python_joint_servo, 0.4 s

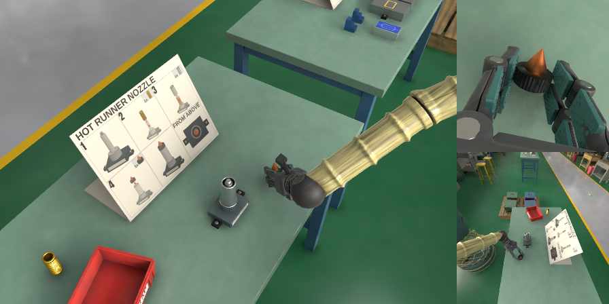R joints 155 56 7 123 -126 -73 -60, 668 -580 38, 42 -65 -63, -84 -54 0, 40. Torso joints 480. Camera 591 240 1067, 18 -63 -75, -96 -27 0
arm.servo_j([2.707, 0.972, 0.124, 2.146, -2.202, -1.274, -1.052])
arm.gripper.move(0.040)
torso.move(0.480)

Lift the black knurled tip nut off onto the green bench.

arm.servo_j([2.698, 0.972, 0.123, 2.146, -2.208, -1.271, -1.047])
arm.gripper.move(0.030)
